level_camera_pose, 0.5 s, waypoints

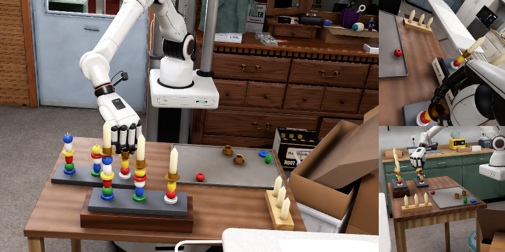R -151 744 1273, 2 100 0, 72 -2 -69, 0, tips 5 50 176, 37 77 177, 10 63 99, -14 59 89, -31 58 80. Camera 874, 4 45 89, 100 -8 0
R462686568502600500572498431000t500500500i500500500m500500500r500500500l500500500

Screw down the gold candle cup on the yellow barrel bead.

R462686568502600500573498431000t516506498i490497498m500500499
